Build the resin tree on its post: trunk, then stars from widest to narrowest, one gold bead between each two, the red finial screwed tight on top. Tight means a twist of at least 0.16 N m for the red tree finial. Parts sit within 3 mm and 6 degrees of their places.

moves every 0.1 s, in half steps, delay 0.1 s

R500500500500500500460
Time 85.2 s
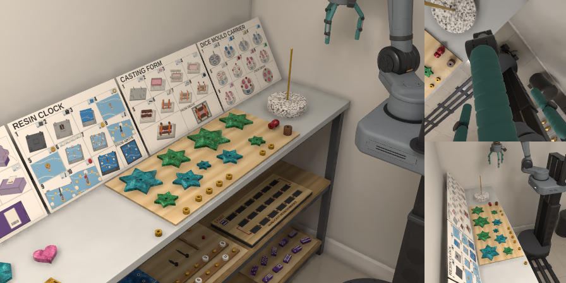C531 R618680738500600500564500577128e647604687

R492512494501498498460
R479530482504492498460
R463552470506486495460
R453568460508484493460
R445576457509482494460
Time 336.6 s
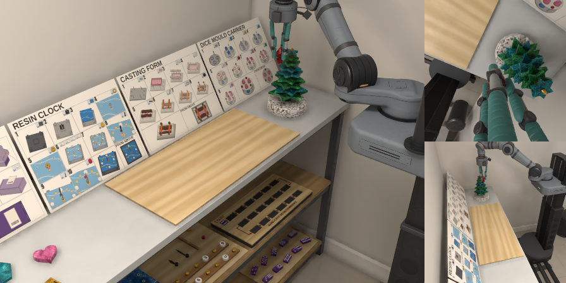C531 R570695746501600500443501582028e589625690

R547452577500470503500
R537462560500476503500
R526474542502484501500
R510486520500492500500
hold
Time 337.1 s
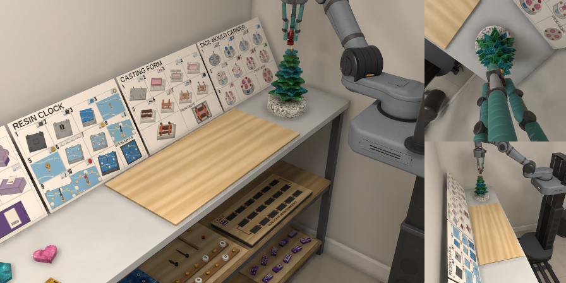C531 R579685760500600500429500570028e597626706

R497502500500500500490
hold
hold
hold
hold
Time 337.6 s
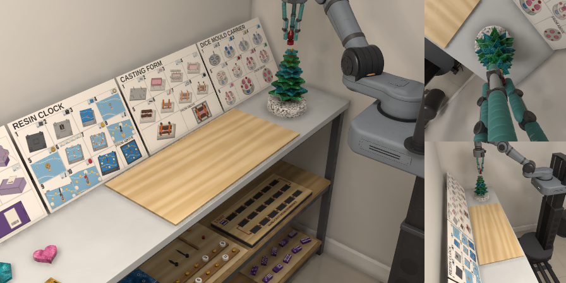C531 R579686760500600500429500570028e597626706

hold
R507502510
R514508521
R517514525
R510518517502500501500
R502516507
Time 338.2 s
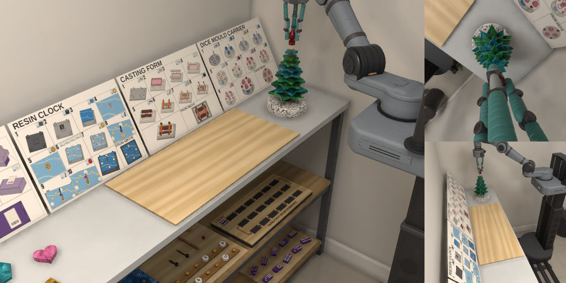C531 R582688764500600499429501570028e599629710

R498514499
R498514499
R502516501
Re496510499
hold
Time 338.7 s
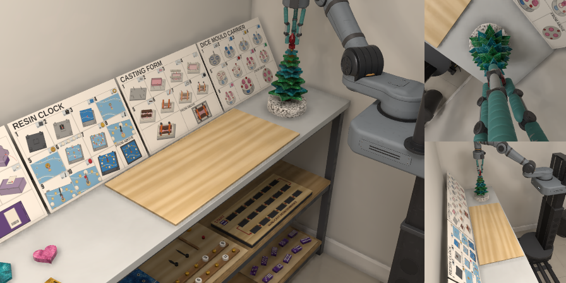C531 R582692764500600500429500570028e598630708

hold
hold
R500500500
R500504500
R500508500
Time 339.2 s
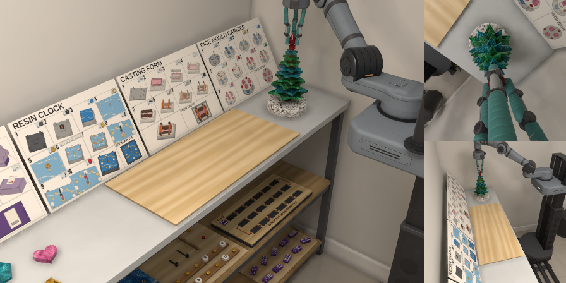C531 R582692764500600500429500570028e598631708

R500510500
R500500500
hold
hold
hold
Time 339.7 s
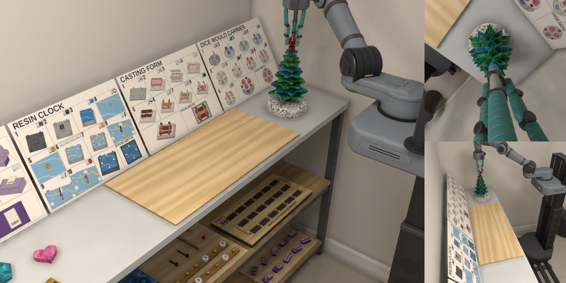C531 R582693764500600501429499570028e598631708

hold
hold
hold
R502500501498530499500
R502502501498570499500
R502504501498594499500
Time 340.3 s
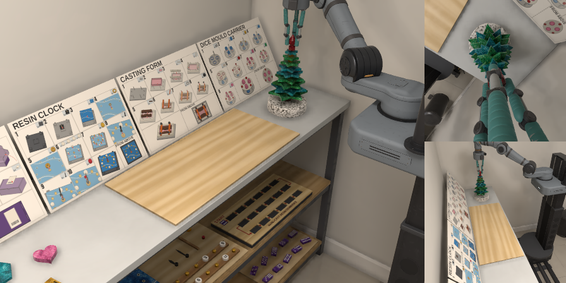C531 R582693764500600500448500585028e598632708

R502506501500600500500
R502506501500600500500
R502504501498602499500
R502504501500600500500
R502504501500600500500
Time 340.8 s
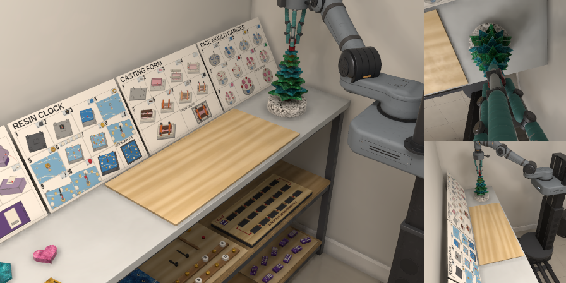C531 R582693764500600500538500592028e596636709

R502502501500600500500
R502502501500602500500
R502502501500602500500
R503502502500600500500
R503502502500600500500
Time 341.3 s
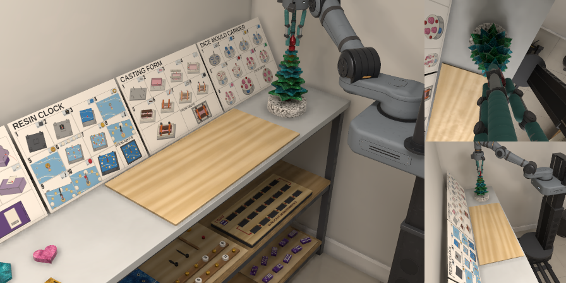C531 R581693764500600500597500524028e596640710

R503504502500600500500
R503504502500600500500
R503502502500600500500
R503502502500600500500
R503502502500600500500
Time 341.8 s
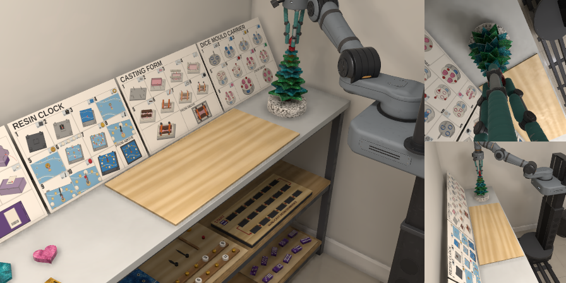C531 R581693764500600500577500436028e596645712

R503502502500600500500
R503502502500600500500
R503502502501600498500
R503502502501598498500
R503502502500598500500
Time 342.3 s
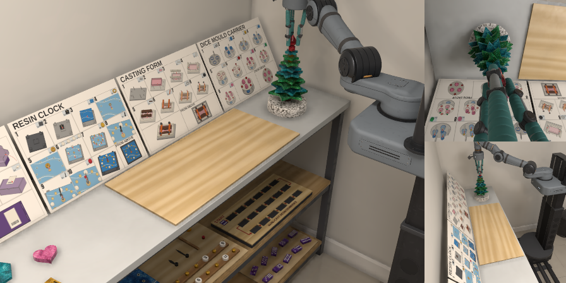C531 R581693764500600500493500400028e595649715

R503502502501600498500
R503502502500600497500
R503502502498600499500
R503502502501600498500
R503504502501600498500
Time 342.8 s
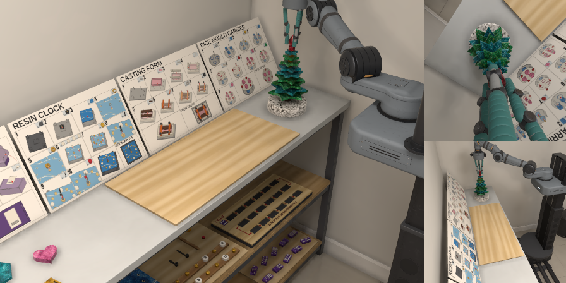C531 R581693764499600500415500447028e595649715

R503504502498598499500
R503504502498584499500
R503504502500546497500
hold
hold
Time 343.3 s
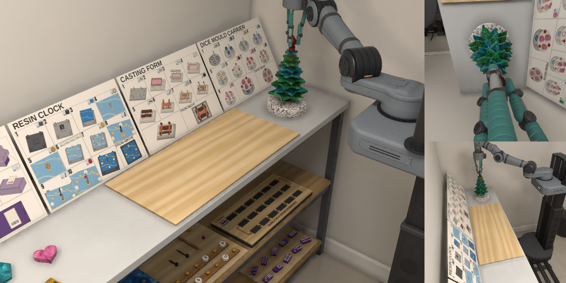C531 R581693764499600500400499502028e595649715

R500500503500500500500
hold
hold
hold
R500500503500498500511
R502502501
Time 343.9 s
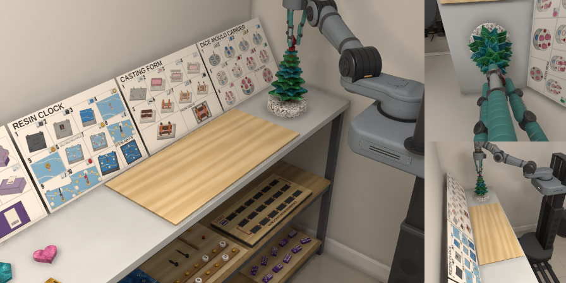C531 R581693764499600500400499502028e596649715

hold
R498502499
hold
R498500499498472499500e500476490
R500500500500432500500e502448477
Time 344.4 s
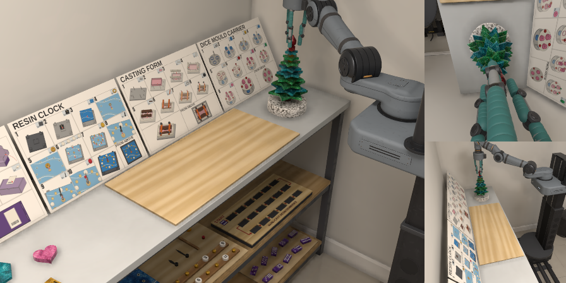C531 R582694764500600500400500494039e596647714

R498500499502406501500e502444474
R498498499502398501500
R498498499502396501500
R499500502502398501500
R499500502502398501500
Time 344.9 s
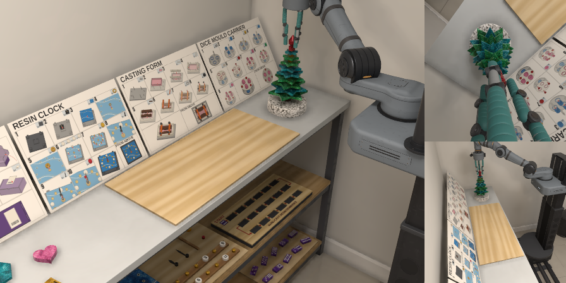C531 R582694764500600500445500416039e597636709

R500500500500398500500
R500500500500398500500
R499500502500398500500
R500500500502400501500
R500498500500398503500
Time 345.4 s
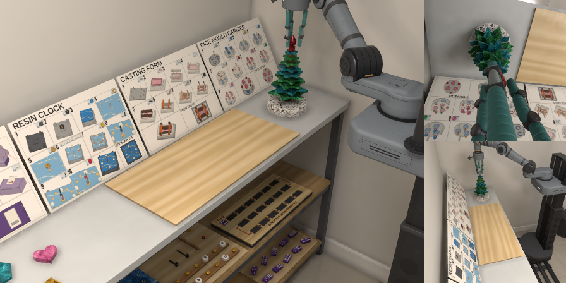C531 R582694764500600500537500407039e598630708

R500498500500398500500e506488499
R502500501500398500500
R498500499500398500500
R500500500500400500500
R500500500500398500500
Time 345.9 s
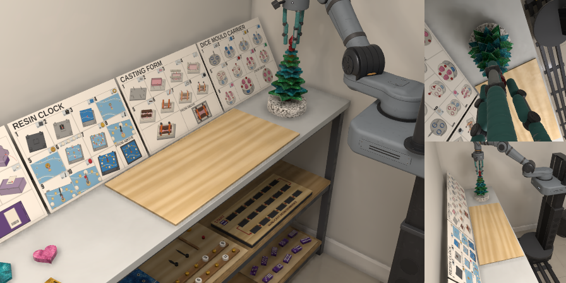C531 R581694764500600500598500478039e600626708

R502500501499398502500
R500500500499398502500
R500500500500398500500
R498500499500398500500
R500500497500398500500
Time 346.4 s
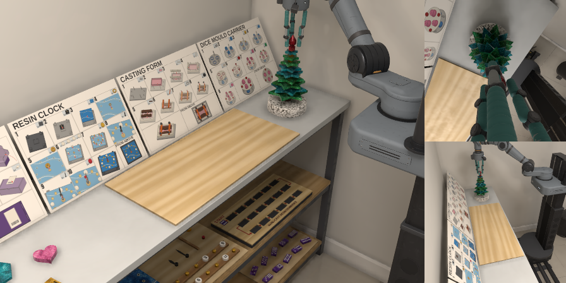C531 R582694764500600500574500568039e603624709

R500500500500398500500
R502500501500398500500
R502500501499424502500
R500500500499466502500
hold
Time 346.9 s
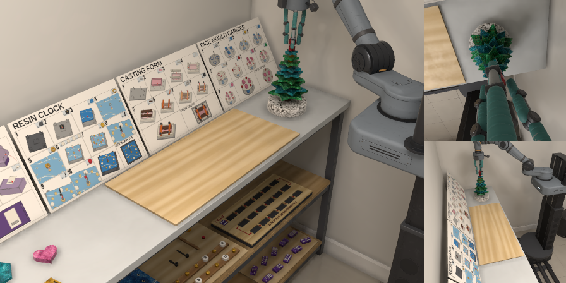C531 R582694764500600500510500600039e605623710

hold
R500500500500502500484
hold
hold
hold
